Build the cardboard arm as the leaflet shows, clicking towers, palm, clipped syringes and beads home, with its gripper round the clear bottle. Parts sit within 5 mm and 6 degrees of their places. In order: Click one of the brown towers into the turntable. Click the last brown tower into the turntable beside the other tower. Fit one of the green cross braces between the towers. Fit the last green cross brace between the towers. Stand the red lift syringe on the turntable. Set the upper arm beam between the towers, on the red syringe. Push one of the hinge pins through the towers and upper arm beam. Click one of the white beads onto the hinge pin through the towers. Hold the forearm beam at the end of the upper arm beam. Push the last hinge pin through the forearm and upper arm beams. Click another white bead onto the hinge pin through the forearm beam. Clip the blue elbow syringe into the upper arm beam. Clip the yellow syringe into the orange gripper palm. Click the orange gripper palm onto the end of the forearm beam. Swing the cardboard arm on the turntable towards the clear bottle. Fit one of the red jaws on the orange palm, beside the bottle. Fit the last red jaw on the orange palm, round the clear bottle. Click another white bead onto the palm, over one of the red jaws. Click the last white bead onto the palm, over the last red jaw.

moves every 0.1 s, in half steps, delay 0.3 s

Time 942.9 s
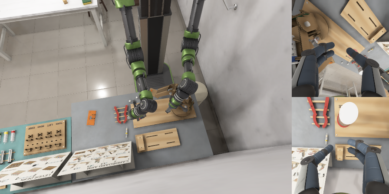C569 R473773323497600506597502523036t500473645i512526647m488526646e475721410 L536759333494600496426493433030t500524645i512477646m488477646e566724431

R383566561500538500500 L503498503
R384566568500538500500
R387566573500538500500
R391566579499538501500
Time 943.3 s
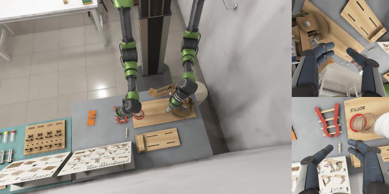C569 R453784330499600506600500502036t500473645i512526647m488526646e466725415 L536760333494600496426493433030t500524645i512477646m488477646e566724431

R393562582497538500500
R392560586496540502500
R391556587496540502500
R391552587494542503500
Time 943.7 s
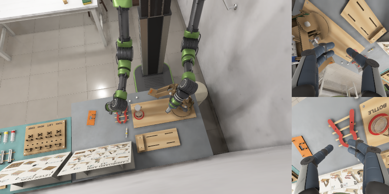C569 R433796342501600505598500479036t500473645i512526647m488526646e459729422 L536760333494600496426493433030t500524645i512477646m488477646e566724431

R390546589493542505500
R409536574495534506500
R444520547496520504500
hold
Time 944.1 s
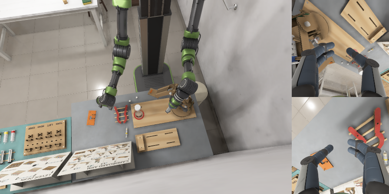C569 R414806357502600502590499456036t500473645i512526647m488526646e453732430 L536760333494600496426493433030t500524645i512477646m488477646e566724431

hold
hold
hold
hold
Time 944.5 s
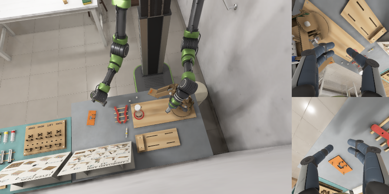C569 R405810364500600500584500446036t500473645i512526647m488526646e452733432 L536760333494600496426493433030t500524645i512477646m488477646e566724431

hold
R503498503
R504496504 L503498503
hold
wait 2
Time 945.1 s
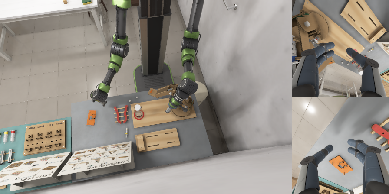C569 R405810364500600500584500446036t500473645i512526647m488526646e452733433 L536760333494600496426493433030t500524645i512477646m488477646e566724431

hold
B500498503
B500494513
B501488527
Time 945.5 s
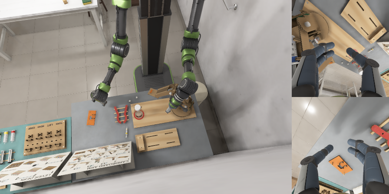C569 R405809364500600500584500446036t500473645i512526647m488526646e452733433 L536760333494600496426493433030t500524645i512477646m488477646e566724431

B502482541
B503477553
B504474562
B504471568
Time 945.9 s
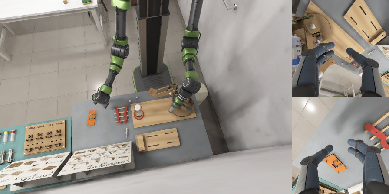C569 R409809357500600500587500451036t500473645i512526647m488526646e452733430 L542759334494600496430493429030t500524645i512477646m488477646e566724432

B504470571
B504470571
B504471569
B503473563
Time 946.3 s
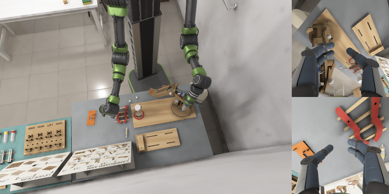C569 R429810332500600500596500472036t500473645i512526647m488526646e455733411 L564760339496600495448493415030t500524645i512477646m488477646e565724441

B503477554
B502482542
B501488529
B501494515
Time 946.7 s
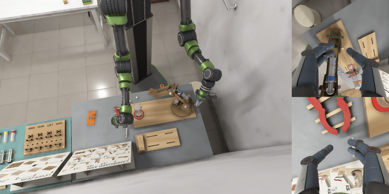C569 R450810314500600500600500490036t500473645i512526647m488526646e461733397 L581760347497600494465493407030t500524645i512477646m488477646e563724447

hold
hold
hold
hold
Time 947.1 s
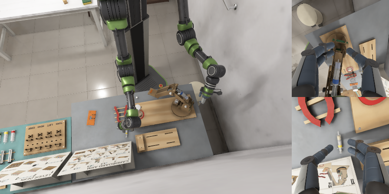C569 R457809310500600500600500496036t500473645i512526647m488526646e463733393 L586759350497600494470493405030t500524645i512477646m488477646e562724449

Ri500499500
R498500496t500505500i500495500m500496500
R500502492
Rm500496500
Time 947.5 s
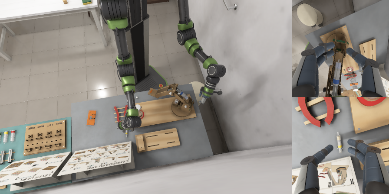C569 R457809310500600500600500496036t500473645i512526647m488526646e463733393 L586759350497600494470493405030t500524645i512477646m488477646e562724449

R500500497t500502499i500497499
Rt500507498i500494498m500495499
Rt500500501i500499500m500499500
Rt500498501i500501501
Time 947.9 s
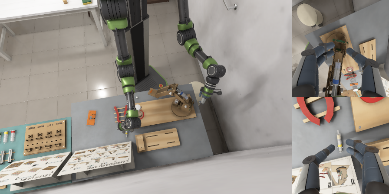C569 R457810309500600500600500496027t500478645i512521647m488522646e463732391 L586760350497600494470493405030t500524645i512477646m488477646e562724449

Rm500501501
hold
hold
hold
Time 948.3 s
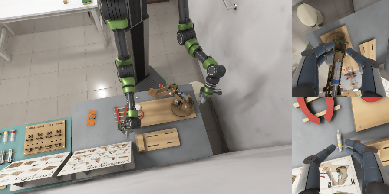C569 R457810309500600500600500496026t500478645i512520647m488521646e463732391 L586759350497600494470493405030t500524645i512477646m488477646e562724449

hold
R503496503
hold
hold
R500498503
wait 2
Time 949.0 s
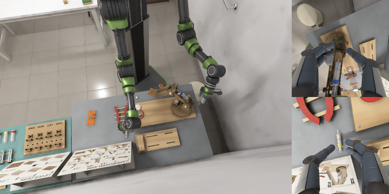C569 R457810309500600500600500496026t500478645i512520647m488521647e463732391 L586760350497600494470493405030t500524645i512477646m488477646e562724449

R495528506501498499500
R490556508501496499500
R492564509
R495550506
R499528504
hold
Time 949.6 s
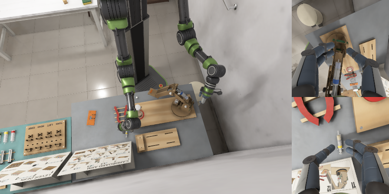C569 R456816309500600501600500497026t500478645i512520647m488521647e463731389 L586759350497600494470493405030t500524645i512477646m488477646e562724449

hold
hold
hold
hold
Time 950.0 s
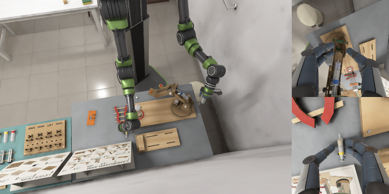C569 R456821309501600501600499498026t500478645i512520647m488521647e463730388 L586760350497600494470493405030t500524645i512477646m488477646e562724449

hold
R500498503t500505500i500495500m500495500
hold
Rt500505500i500495500m500495500
Rt500505500i500494500m500495500
Rt500505500i500495500m500495500
Rt500505500i500494500m500495500
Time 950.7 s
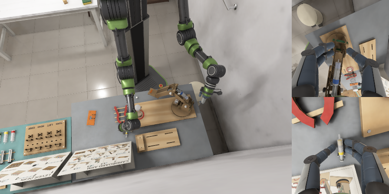C569 R456821309501600501600499498018t500482645i512517647m488517647e463730388 L586760350497600494470493405030t500524645i512477646m488477646e562724449

Rt500505500i500494500m500494500
Rt500502499i500498499m500498499
Rt500506497i500495497m500496497
Rt500509495i500493496m500493496
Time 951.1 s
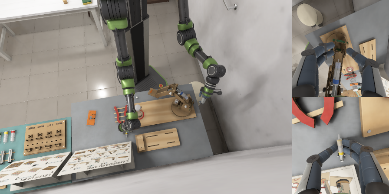C569 R456821309501600501600499498009t500486646i512512648m488512648e463730388 L586759350497600494470493405030t500524645i512477646m488477646e562724449

Rt500510496
Ri500492497
hold
hold
R500486503
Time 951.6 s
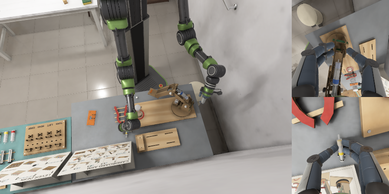C569 R456821309501600501600499498008t500487645i512511647m488512646e463730388 L586760350497600494470493405030t500524645i512477646m488477646e562724449

R494474503
R469468507499500499500
R440472513500500497500
R412482520501500496500
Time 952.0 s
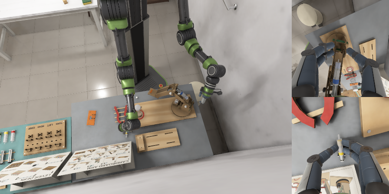C569 R456820309501600501600499498008t500487645i512511647m488512646e463731389 L586760350497600494470493405030t500524645i512477646m488477646e562724449

R398490523
R394494528500500497500
R394494531
R395492535
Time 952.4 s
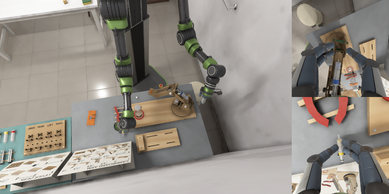C569 R448816311502600501600498498008t500487645i512511647m488512646e460732392 L586760350497600494470493405030t500524645i512477646m488477646e562724449

R396492540500500500500
R397490545
R399490549
R402490551
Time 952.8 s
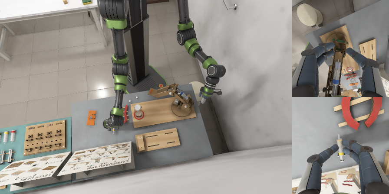C569 R427815316504600501600496498008t500487645i512511647m488512646e453735398 L586760350497600494470493405030t500524645i512477646m488477646e562724449

R403490553500502503500
R407488558
R408486560499502504500
R410486564500500506500
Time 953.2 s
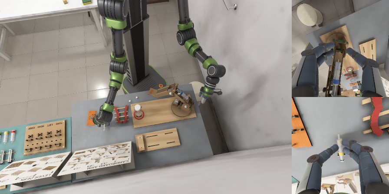C569 R410814324504600501600496498008t500487645i512511647m488512646e450736403 L586759350497600494470493405030t500524645i512477646m488477646e562724449

R415486564500500506500
R441488547
R470492527
R491496510
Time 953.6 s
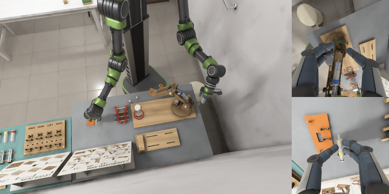C569 R394812333502600501600498497008t500487645i512511647m488512646e448737409 L586760350497600494470493405030t500524645i512477646m488477646e562724449

hold
hold
hold
hold
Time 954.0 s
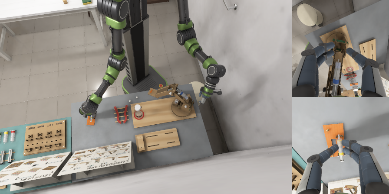C569 R388811338501600501600499497008t500487645i512511647m488512646e448737410 L586759350497600494470493405030t500524645i512477646m488477646e562724449

R499512504
R500526506
R500524506
R502514504
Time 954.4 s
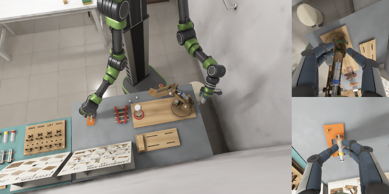C569 R388812338501600501600499497008t500487645i512511647m488512646e448737410 L586759350497600494470493405030t500524645i512477646m488477646e562724449

hold
hold
hold
hold
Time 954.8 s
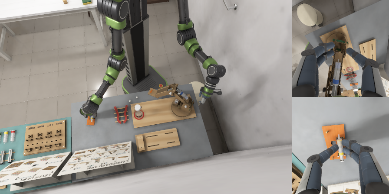C569 R388815338501600501600499497008t500487645i512511647m488512646e447737409 L586760350497600494470493405030t500524645i512477646m488477646e562724449

hold
R501502501
R501506501
R501508501
R500508503
R500506503
hold
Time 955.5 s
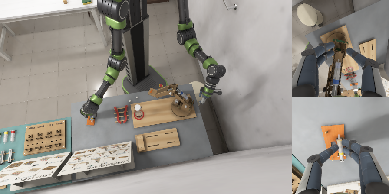C569 R389816338501600501600499497008t500487645i512511647m488512646e447737409 L586760350497600494470493405030t500524645i512477646m488477646e562724449

hold
hold
R500500503
R500502503
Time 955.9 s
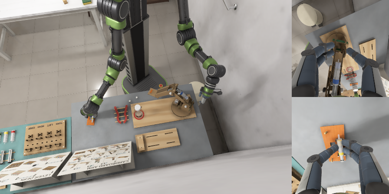C569 R389817338501600501600499497008t500487645i512511647m488512646e447737409 L586759350497600494470493405030t500524645i512477646m488477646e562724449

hold
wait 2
Rt500504498i500496498m500496499
Rt500501500i500500501m500499500
Rt500499500i500502500m500502500
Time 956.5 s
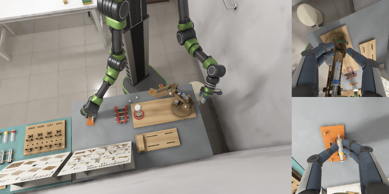C569 R389817338501600501600499497008t500487645i512511646m488512646e447737409 L586760350497600494470493405030t500524645i512477646m488477646e562724449

Rt500497500i500503500m500503500
Rt500496500i500505500m500504500
hold
Rt500498500i500505501
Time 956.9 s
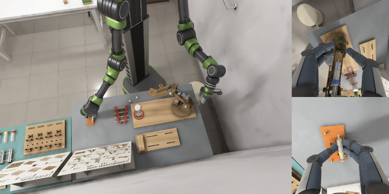C569 R388817338501600501600499497011t500485645i512512646m488514647e447737409 L586760350497600494470493405030t500524645i512477646m488477646e562724449

Ri500505501
hold
Ri500504501
R501492501
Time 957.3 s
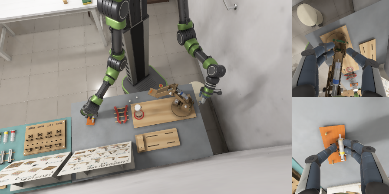C569 R389817338501600501600499497017t500482645i512516646m488517647e447737409 L586759350497600494470493405030t500524645i512477646m488477646e562724449

R501482501t500499500i500501500m500501500
R509478502i500499500
R519484503
R526492502
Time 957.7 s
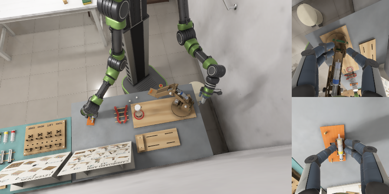C569 R389817338501600501600499497019t500482645i512519647m488517647e447737409 L586759350497600494470493405030t500524645i512477646m488477646e562724449

R524502500
R518508501
R509512502
R503510503
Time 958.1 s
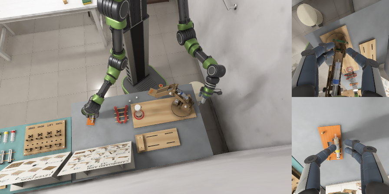C569 R392815338501600501600499497020t500481645i512518647m488518647e449737411 L586759350497600494470493405030t500524645i512477646m488477646e562724449

hold
hold
hold
R502486504t500495501i500504500m500504500
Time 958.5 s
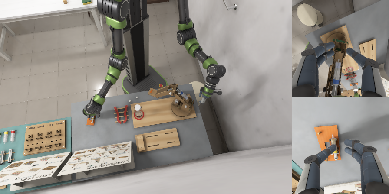C569 R393816338501600501600499497020t500481645i512518647m488518647e449737411 L586759350497600494470493405030t500524645i512477646m488477646e562723449

R501468501499504499500t500484501i500513500m500513500
R494458489486516498500t500476500i500521500m500521500
R488460478471532496500t500474500i500525500m500526500
R483472468461544492500t500479499i500523499m500523499
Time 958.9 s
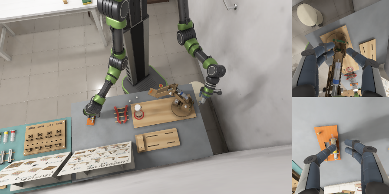C569 R393815338501600501600499496029t500476646i512522647m488522647e449738411 L586760350497600494470493405030t500524645i512477646m488477646e562724449

R480480463457552491500m500515499
R480484460454554491500t500494500
R480486463456556489500t500498500i500503500m500503500
R481488467456556489500
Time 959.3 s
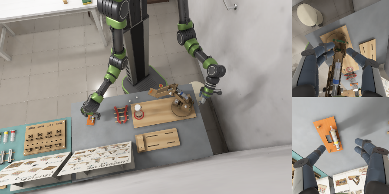C569 R391810333502599485598494479080t500450646i512547647m488547647e449738412 L586759350497600494470493405030t500524645i512477646m488477646e562724449

R482488470457556488500
R483488474457558485500
R483486474457558485500
R483488477458558484500
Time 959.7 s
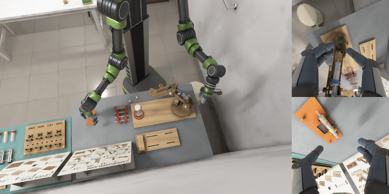C569 R387807325498590456583477449088t500447645i512552647m488552647e449738413 L586760350497600494470493405030t500524645i512477646m488477646e562724449

R483488480461558483500
R484488485462558482500
R484488488462558482500
R483490492464560481500
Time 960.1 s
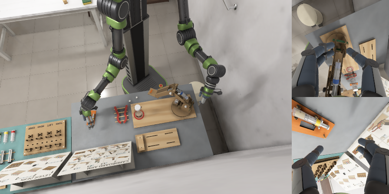C569 R384805320488577438558455432088t500447645i512552647m488552647e449738414 L586759350497600494470493405030t500524645i512477646m488477646e562724449

R481490494462560479500
R483492498465560479500
R483492501466560478500
R483494504466560478500
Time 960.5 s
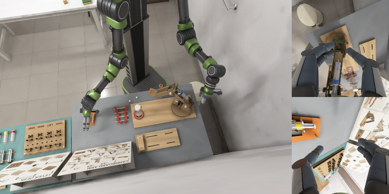C569 R381803318472565429527435429088t500447645i512552647m488552647e449738415 L586759350497600494470493405030t500524645i512477646m488477646e562724449

R483494506468560476500
R483494509468562476500
R482494511469562475500
R484496512470562473500
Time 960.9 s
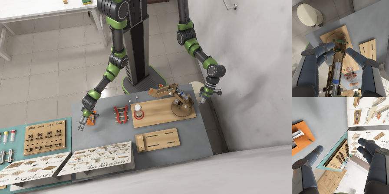C569 R378802317457557430498422438088t500447645i512552647m488552647e449738415 L586759350497600494470493405030t500524645i512477646m488477646e562724449

R487498515470560473500
R488498516472560472500
R490498517472560472500
R492498517473562470500
